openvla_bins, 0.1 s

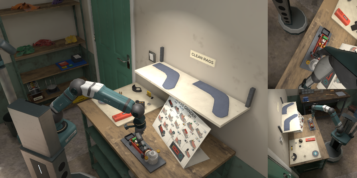R 55 335 1293, 31 94 -13, -14 18 97, 96, tips 15 -12 123, 22 106 124, 4 106 125. Base. Camera 1139, -2 -84 -54

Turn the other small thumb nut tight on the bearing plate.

138 131 124 128 99 119 255 128 128 128 128 128 128 128 128 128 128 128 128
